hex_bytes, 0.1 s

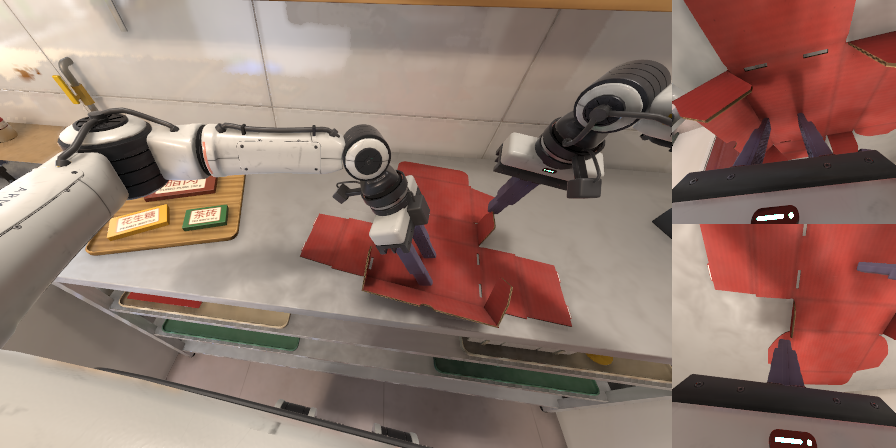R 332 378 366, 3 96 27, -94 -7 35, 0. L 171 417 248, 51 84 -18, 34 -1 94, 51. Base. Head 12 50. Camera 436, 0 77 64, 100 0 0

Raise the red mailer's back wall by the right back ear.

8138308677E98047AEFF580080080080080080098A800800800800800
